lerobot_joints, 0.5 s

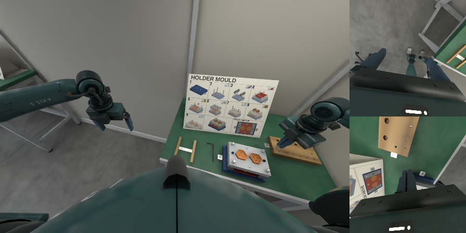R joints 27 87 -41 109 82 -78 97, 357 -450 110, 0 -1 -100, -97 -25 0, 2. L joints 80 60 -85 117 -96 89 -123, 400 248 161, 0 0 -100, 0 -100 0, 110. Torso joints 429. Base. Camera 108 1 555, 67 1 -74, 1 -100 0
{"right_j1.pos": 27.0, "right_j2.pos": 86.9, "right_j3.pos": -41.1, "right_j4.pos": 109.0, "right_j5.pos": 82.3, "right_j6.pos": -77.6, "right_j7.pos": 97.0, "right_grip.pos": 2, "left_j1.pos": 79.8, "left_j2.pos": 60.1, "left_j3.pos": -84.7, "left_j4.pos": 117.2, "left_j5.pos": -96.1, "left_j6.pos": 89.2, "left_j7.pos": -123.1, "left_grip.pos": 100, "t1.pos": 428.5, "forward.pos": 0.0, "left.pos": 0.0, "turn_left.pos": 0.0}

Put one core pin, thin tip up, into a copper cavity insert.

{"right_j1.pos": 32.3, "right_j2.pos": 76.8, "right_j3.pos": -40.7, "right_j4.pos": 126.8, "right_j5.pos": 76.4, "right_j6.pos": -90.7, "right_j7.pos": 120.0, "right_grip.pos": 0, "left_j1.pos": 79.8, "left_j2.pos": 60.1, "left_j3.pos": -84.7, "left_j4.pos": 117.1, "left_j5.pos": -96.1, "left_j6.pos": 89.2, "left_j7.pos": -123.2, "left_grip.pos": 100, "t1.pos": 428.6, "forward.pos": 0.0, "left.pos": 0.1, "turn_left.pos": 0.0}
